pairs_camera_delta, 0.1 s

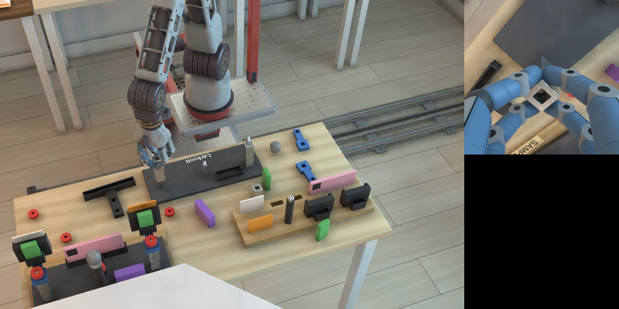R -214 16 1572, 0 66 75, 92 30 -26, 0, tips 19 -7 145, 18 8 145, -18 7 146, -18 -7 146. Base. Camera 1311, 0 -67 -74

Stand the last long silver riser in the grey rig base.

position x=+0 y=+21 z=+20 rotation rx=-0.4 ry=+0.2 rz=-0.2 thumb thumb_x=-2 thumb_y=+11 thumb_z=-5 index index_x=+1 index_y=-18 index_z=-9 middle middle_x=+1 middle_y=-17 middle_z=-8 ring ring_x=+1 ring_y=+19 ring_z=-10 | base forward=+0 left=+0 turn_left=+0.0
